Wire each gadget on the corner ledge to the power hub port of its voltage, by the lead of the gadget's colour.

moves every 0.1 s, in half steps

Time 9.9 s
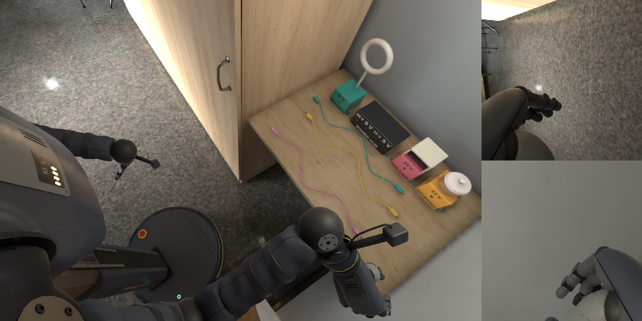C566 R570636243569572505507500400013t515527624i515566626m506544575r490540566l479539560e474635225 L385708337444577469504465406096t515512623i521394624m504394625r487393622l472396602e340625326

L498500500 B500500565
R500498502 B500500570
B500500574
B500500577
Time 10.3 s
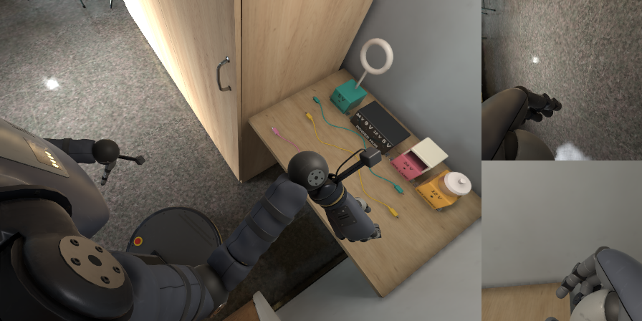C566 R571636273567572517525500403013t515527624i515566626m506544575r490540566l479539560e481635241 L372708332451577460521465408096t515512623i521394624m504394625r487393622l472396602e329625311

R498500500 B500500577
B500500575
B500500572
B500500567
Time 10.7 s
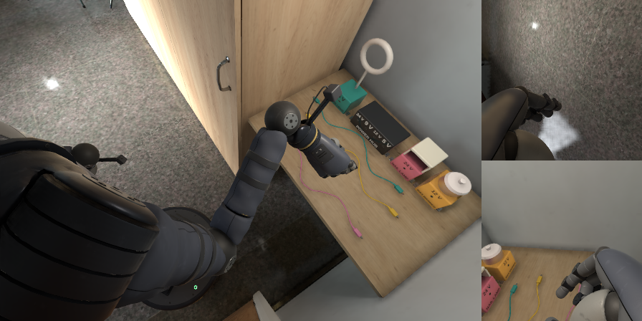C566 R563636316561572534549500413013t515527624i515566626m506544575r490540566l479539560e484635259 L356708321463577448544465417096t515512623i521394624m504394625r487393622l472396602e320625292

B500500560
B500500551
R502500498 B500500541
B500500531
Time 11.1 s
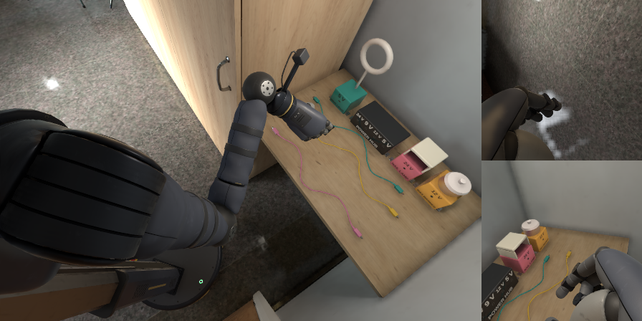C566 R553636340554572543562500422013t515527624i515566626m506544575r490540566l479539560e484635271 L347708313472577443556465425096t515512623i521394624m504394625r487393622l472396602e317625278

R502500498 B500500520
R502500498
R502500498 L502500502 B506500498
R502500498 B517500492
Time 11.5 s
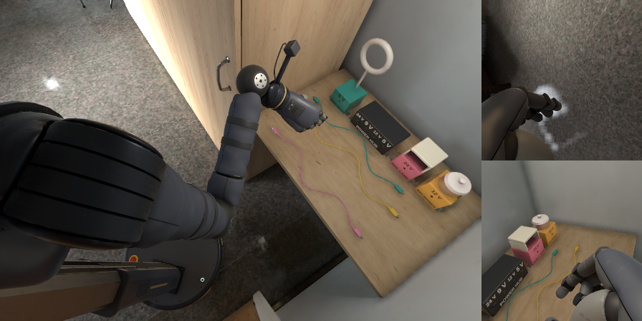C566 R550635345553572545565500424013t515527624i515566626m506544575r490540566l479539560e484635275 L346708311474577442559466427096t515512623i521394624m504394625r487393622l472396602e317625276

B529500486
L502500508 B540499481
B550499477
R502504506498502500500 B557499475
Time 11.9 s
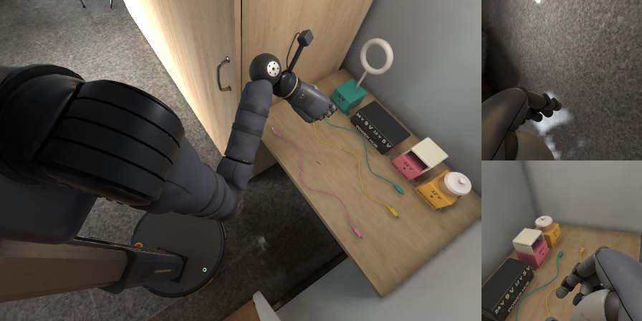C566 R559635354555572543561500421013t515527624i515566626m506544575r490540566l479539560e489635286 L353708330471577444555466424096t515512623i521394624m504394625r487393622l472396602e322625297

B561498473
B563498471
R502500498 B562498473
B559498475
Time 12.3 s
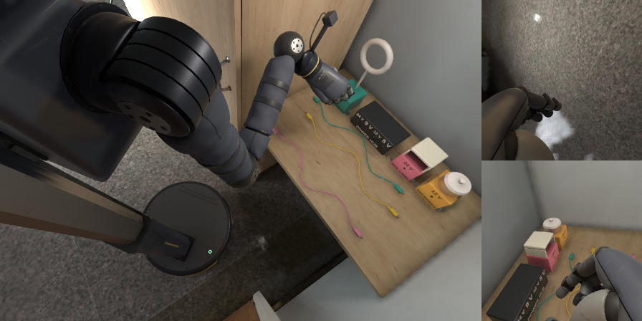C566 R572636365559572537554500416013t515527624i515566626m506544575r490540566l479539560e499635305 L365708357466577446549465420096t515512623i521394624m504394625r487393622l472396602e333625330

B552499477
B544499482
R496496496 B533499485
R496496494 B522499490
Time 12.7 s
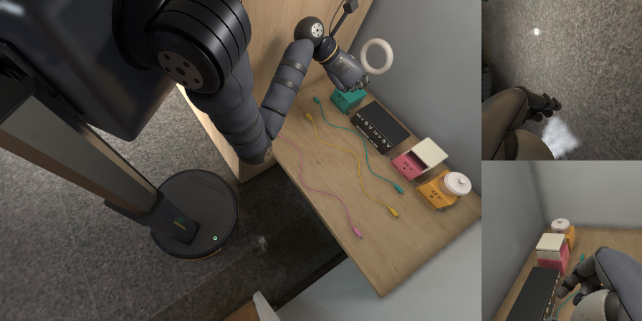C566 R585636375561572533548500412013t515527624i515566626m506544575r490540566l479539560e507635319 L378708381463577448544465417096t515512623i521394624m504394625r487393622l472396602e343625353

B509500497
hold
hold
hold
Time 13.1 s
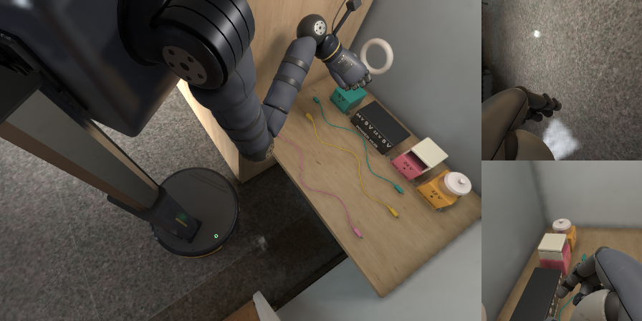C566 R587636376561572533547500412013t515527624i515566626m506544575r490540566l479539560e508635320 L380708385462577449543465417096t515512623i521394624m504394625r487393622l472396602e344625356

hold
hold
hold
hold
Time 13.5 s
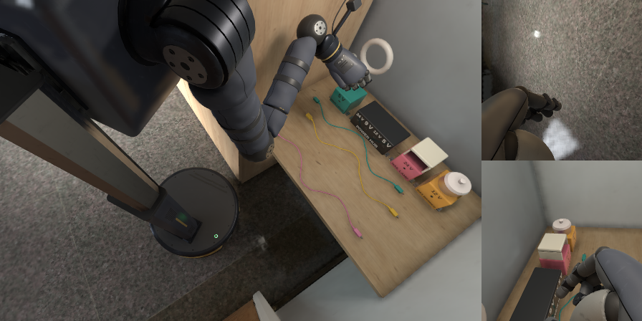C566 R587636376561572533547500412013t515527624i515566626m506544575r490540566l479539560e508635320 L380708385462577449543465416096t515512623i521394624m504394625r487393622l472396602e344625356

hold
R500502498 L500502500
R500510500e500510500 L500510500e500510500
R500522502e500522500 L500522500e500522500
